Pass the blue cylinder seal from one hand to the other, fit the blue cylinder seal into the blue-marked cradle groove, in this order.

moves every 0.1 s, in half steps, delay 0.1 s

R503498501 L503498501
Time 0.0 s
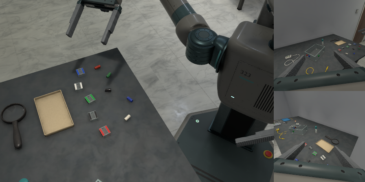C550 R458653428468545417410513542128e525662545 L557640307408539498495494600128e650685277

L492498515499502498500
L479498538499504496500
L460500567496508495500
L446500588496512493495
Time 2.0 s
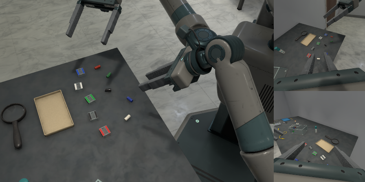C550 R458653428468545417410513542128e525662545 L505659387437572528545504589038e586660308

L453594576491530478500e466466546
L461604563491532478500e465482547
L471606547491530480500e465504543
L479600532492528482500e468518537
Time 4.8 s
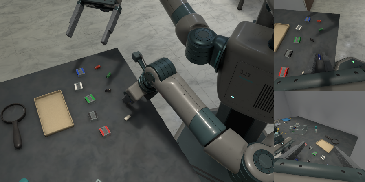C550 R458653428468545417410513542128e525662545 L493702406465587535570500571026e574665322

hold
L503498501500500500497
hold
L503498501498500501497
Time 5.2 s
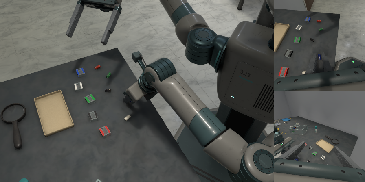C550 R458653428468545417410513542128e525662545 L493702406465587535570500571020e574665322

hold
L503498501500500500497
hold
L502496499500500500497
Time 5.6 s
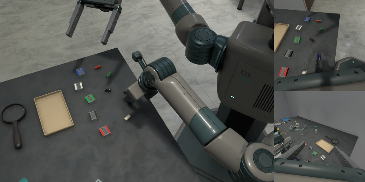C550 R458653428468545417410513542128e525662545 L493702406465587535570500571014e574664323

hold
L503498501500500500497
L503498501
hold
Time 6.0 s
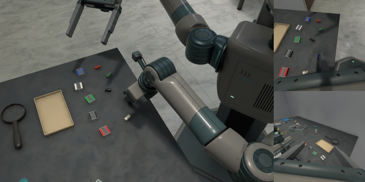C550 R458653428468545417410513542128e525662545 L493702406465587535570500571010e574665323

hold
R503496495499496509494 L500474500503500503500
R502494487497492518481 L496450499508498506500
R502492480496486528500 L489428497518494511500
R501492477496484535487 L482418495528492514500
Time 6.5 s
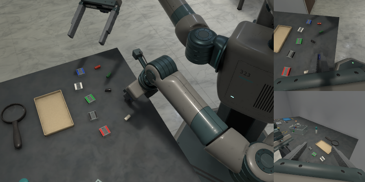C550 R458653427468542415408507539109e524664545 L493697405463585537570499572010e575664322

R500492475495482537500 L472412492535490518500
R500492473496482539487 L463408491538488520500
R500492473496480541500 L455406489540488521500
R500492475494480542487 L449406491540488521500
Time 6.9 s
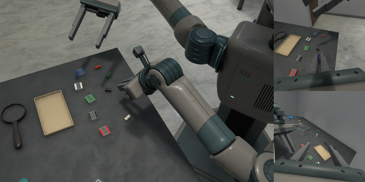C550 R457652422469533411405486528083e519672543 L487682404452571551565490575010e578666318

R501494477494480542500 L443410491540488521500
R501494477494482542487 L440412490540488521500e501518497
R501494477494482542500 L439418492541488523500e498520501
R501494477494480542487 L439420492541486523500e495522504
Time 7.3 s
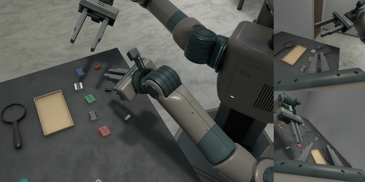C550 R457651418472522407409463518057e514681541 L476666402441551562562479576010e578670317

R502494479496480541500e476540484 L439430494541486523500e495524506
R500496479496480541494e466550473 L442436495541486523500e492526509
R502496480496480541500 L447444498540488521500e493528511
R502496480496480539500 L453454502538488521500e493528511
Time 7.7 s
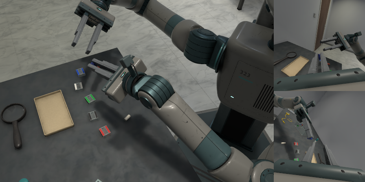C550 R456651414480514403420441508038e509689537 L465654401430526567559468574010e578673317

R501496483494484535500 L459466504536488520500e490532514
R503496484495486531500 L471476507531490518500
R502498487498488526500 L481484506526492515500
R503498489498492520500 L489490506520494510500
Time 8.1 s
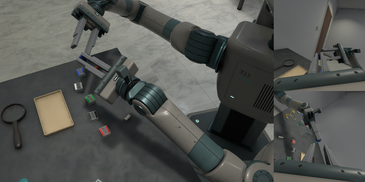C550 R456651410488507401435424502038e503698531 L457648402424503565558458570010e576681320

R502498493 L495496506513496507500
R503498497499498504500
hold
hold
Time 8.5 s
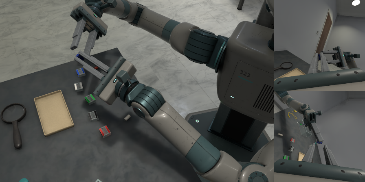C550 R456651409490506401439421501038e502699530 L456648403423497564558456568010e576684321

hold
hold
hold
R504494501
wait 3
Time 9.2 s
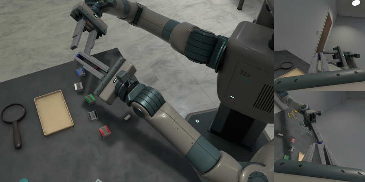C550 R456651409490506401439421501038e501699530 L456648403423497564558456568010e576684321

R503498491
R504498480
R504498472503500501500
R502498474 L504498501
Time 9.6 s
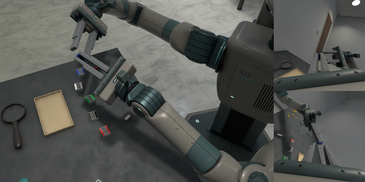C550 R456651406490507401439421501038e500697529 L456648403423497564558456568010e576684321

R502498479
R501500485
hold
hold
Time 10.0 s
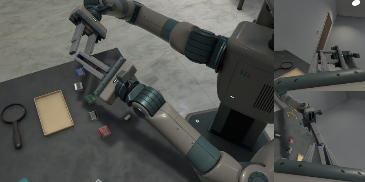C550 R456651403490507401439420500038e498695529 L457648403423497564558456568010e576684321

hold
R503496501500500500497
hold
R502496499500500500497
hold
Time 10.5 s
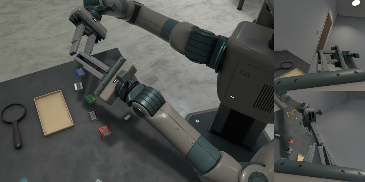C550 R456651403490507401439421500032e498695529 L457648403423497564558456568010e576684321

R503498501500500500497
hold
R504498501500500500497
hold
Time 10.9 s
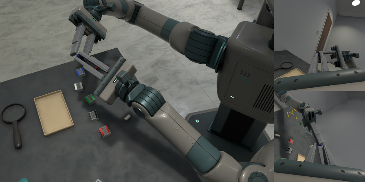C550 R456651403490508401439421500029e498695529 L457648403423497564558456568010e576684321

R504496499500500500497
R503496501
R503496501500500500497
hold
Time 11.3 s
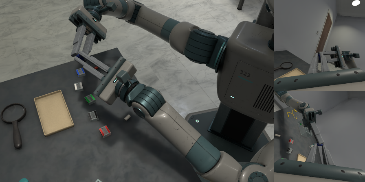C550 R456651403490508401439421500023e498695529 L456648403423497564558456568010e576684321

hold
hold
L504498501500500500521
hold
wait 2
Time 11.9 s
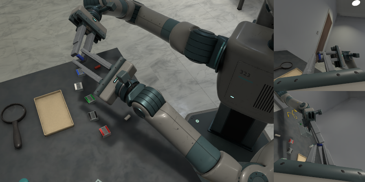C550 R456651403490508401439421500023e498695529 L457648403423497564558455568031e576684321

R502498508501498502500 L511496496
R502500518504498505500 L523496486
R502502527509496510500 L540496473
R502502527517494515500e492498496 L551496461
R500504525523492520500e482488489 L558494457
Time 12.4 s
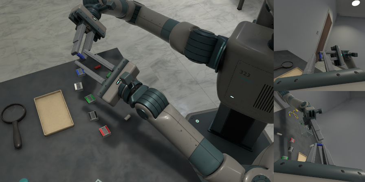C550 R456651406491510401441419497023e498696529 L459648401423497564558456568031e578684318

R498508526528490523500e477480488 L556492457
R495512531531490526500e474476485 L552490465
R494516533534488527500e475472487 L542488472
R491518532534488527500e474472485 L530488482
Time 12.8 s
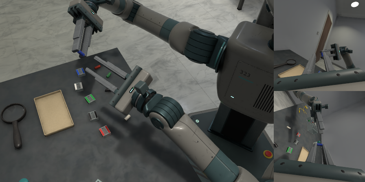C550 R455653411495527404455414478023e494692526 L470647392423497563558456568031e587686308

R491522532534488527500
R489524533532488528500
R489526533532488528500 L504498501
R489530531534490527500
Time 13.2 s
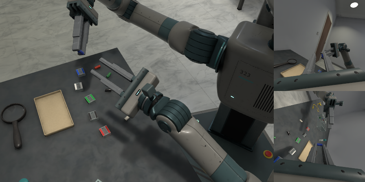C550 R453657416496543410469413460023e491688525 L472646390423497564558456568031e588686307

R489530531534490527500
R487532531534490527500
R487534531534488527500
R486534530534488527500
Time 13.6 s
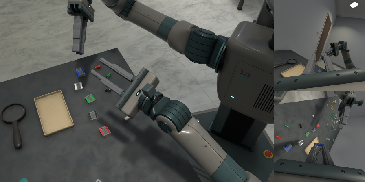C550 R451663422493559420487420442023e489684523 L472646390423497564558456568031e588686306

R486536528534488527500e486486488
R486538528532490528500e488494489
R488540527532490528500e494494495
R488540527534488527500e494490495
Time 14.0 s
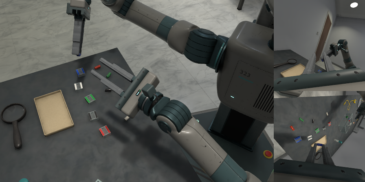C550 R447671427487574434506434425023e486682521 L472646390423497564558456568031e588686307

R487538525534488527500e494488495
R488540523534488527500
R490540520532490528500
R491540519532490528500
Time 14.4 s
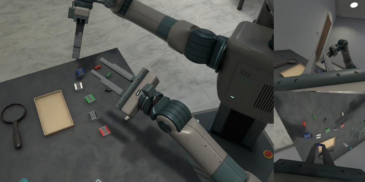C550 R445677431479582447519451415023e486680521 L472646390423497564558456568031e588686307

R491540518532488528500
R492540515534488527500
R493540513534488527500
R497536509531490526500
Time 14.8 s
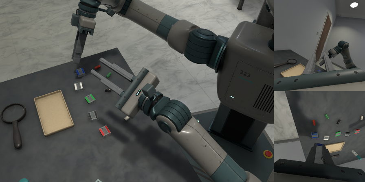C550 R443685434468587463532473409023e486679522 L472646390423497564558456568031e588686307

R498530507526490523500
R499526504521492519500e496502495
R501524504515494514500e499504496
R503518501509496510500e502500499
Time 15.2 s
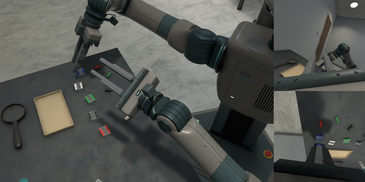C550 R442691436458587476540494409023e486678522 L472646390423497564558456568031e588686307

Re503500503
hold
hold
hold
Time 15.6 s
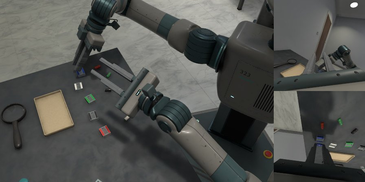C550 R442694436454586479542500409023e486678522 L472646390423497564558456568031e588686307

hold
R507508502
R510518505502502499500
R510522505
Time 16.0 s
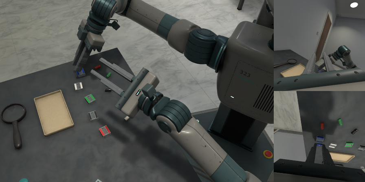C550 R442695436454587479542500409023e487678522 L472646390423497564558456568031e588686307

R508520504
R505514503
R504512501
hold
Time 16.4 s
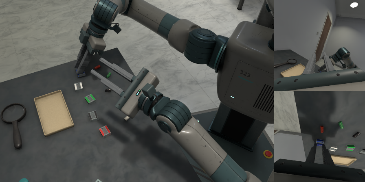C550 R443699437454587480541500409023e488679524 L472646390423497564558456568031e588686307

hold
hold
R503498501500500500516
hold
hold
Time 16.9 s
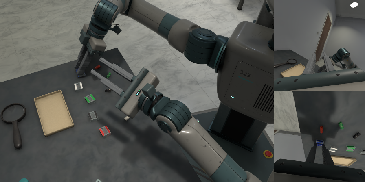C550 R443699436455587480541500409035e489679524 L472646390423497564558456568031e588686307

hold
R503494501
R503476501
R504454501
R509430503e480476483
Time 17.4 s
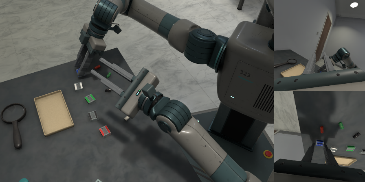C550 R443699437455587480541500409039e489679524 L472646390423497564558456568031e588686307

R514414506e482464483 Le497500503
R522406510e482454483 Le497500503
R525402511e481454481 Le497500503
R525412511e484458482
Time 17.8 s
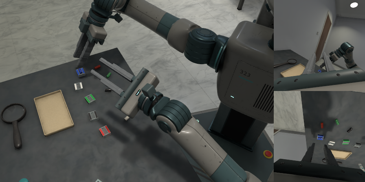C550 R445685437455587480541500409039e485673521 L472646390423497564558456568031e588686307

R521426508e484468484
R514454506
hold
hold
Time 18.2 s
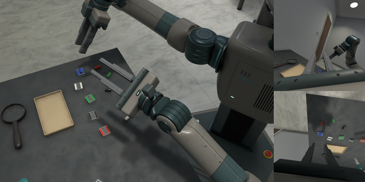C550 R449672439455587480541500409039e482667518 L472646390423497564558456568031e588686307

hold
hold
hold
hold
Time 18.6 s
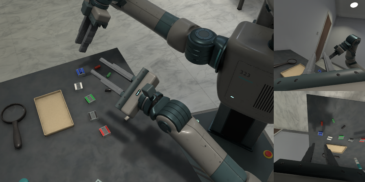C550 R449671439455587480541500409039e482667517 L472646390423497564558456568031e588686307

hold
hold
hold
hold
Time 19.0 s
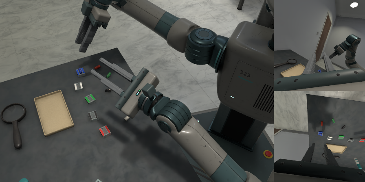C550 R449671439455587480541500409039e482667517 L472646390423497564558456568031e588686307

done
